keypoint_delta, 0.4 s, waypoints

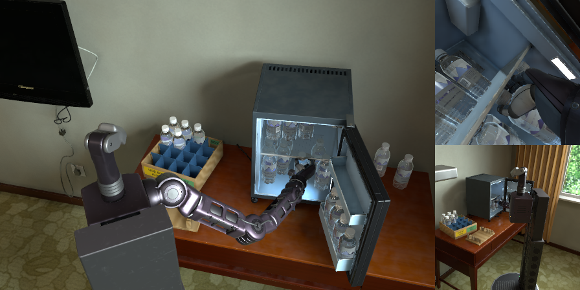R 297 1208 1288, -16 -3 99, 99 0 16, 24, tips 11 20 104, 20 58 105, 5 56 105, -8 34 49, -18 33 44. Base. Camera 1425, -2 66 75, 100 3 0

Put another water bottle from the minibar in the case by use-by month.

R490498424514501503485501499t504519495i499491498m500490496r500501499l500501499 B500500500
